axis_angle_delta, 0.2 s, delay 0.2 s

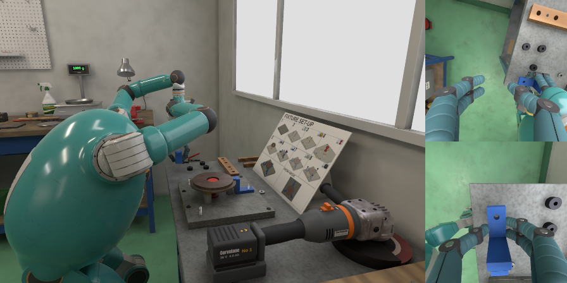R 346 231 56, 1 0 -100, 99 -12 1, 24, tips 0 -19 145, 12 22 146, -12 22 146. L 399 357 187, 0 -1 -100, -1 -100 1, 39, tips 0 29 146, 12 -27 147, -12 -28 147. Base. Camera 43 -924 455, 37 89 -26, 92 -39 -1

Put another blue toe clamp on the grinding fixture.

right position: -0.4 -8.5 3.6; rotation: -0.06 0.04 1.00 9.3; gripper: 0.9; thumb: 0.0 2.3 -1.1; index: 0.0 -1.8 -0.7; middle: 0.0 -1.9 -0.7
left position: 0.0 0.0 0.0; thumb: 0.0 0.0 0.0; index: 0.0 -0.1 0.0; middle: 0.0 0.0 0.0
base: 0.0 0.0 0.0
